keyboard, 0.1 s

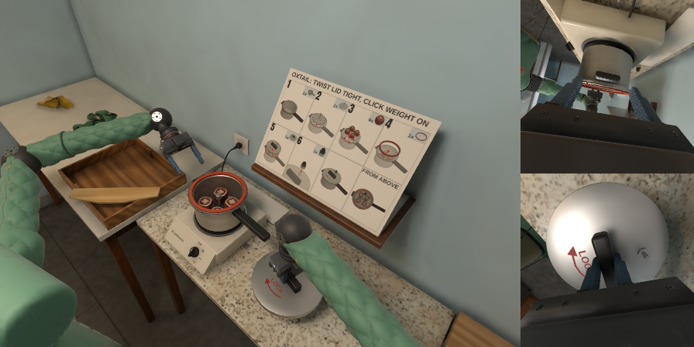R 92 813 471, 0 100 0, 84 0 55, 24. L -248 730 865, 56 57 -60, 73 0 69, 85. Camera 1716, 1 66 75, 100 -1 0

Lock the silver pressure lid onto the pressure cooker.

R> a7 r19 s12 q1 x24
